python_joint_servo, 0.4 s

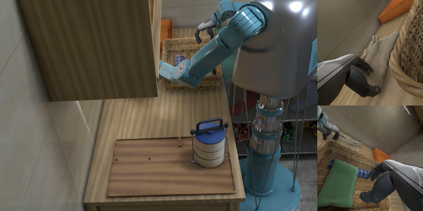R joints 31 30 -50 114 15 -82 47, 442 -119 187, 0 0 -100, 99 15 0, 48, tips 15 15 124, 21 78 125, 4 78 125. L joints 38 20 -56 55 5 -40 60, 572 222 25, 9 1 -100, -99 -14 -9, 46, tips 15 -17 124, 21 -77 126, 4 -77 126. Torso joints 454. Base. Camera -557 1360 1221, 53 -57 -63, -77 -63 -7
right.servo_j([0.538, 0.518, -0.877, 1.992, 0.264, -1.423, 0.824])
right.gripper.move(0.048)
right.move_thumb(0.015, 0.015, 0.124)
right.move_index(0.021, 0.078, 0.125)
right.move_middle(0.004, 0.078, 0.125)
left.servo_j([0.668, 0.353, -0.982, 0.968, 0.091, -0.703, 1.051])
left.gripper.move(0.046)
left.move_thumb(0.015, -0.017, 0.124)
left.move_index(0.021, -0.077, 0.126)
left.move_middle(0.004, -0.077, 0.126)
torso.move(0.454)
base.move(0.000, 0.000, 0.000)

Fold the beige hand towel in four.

right.servo_j([0.539, 0.516, -0.877, 1.989, 0.265, -1.422, 0.822])
left.servo_j([0.672, 0.325, -0.981, 0.899, 0.075, -0.660, 1.056])
left.move_thumb(0.015, -0.016, 0.124)
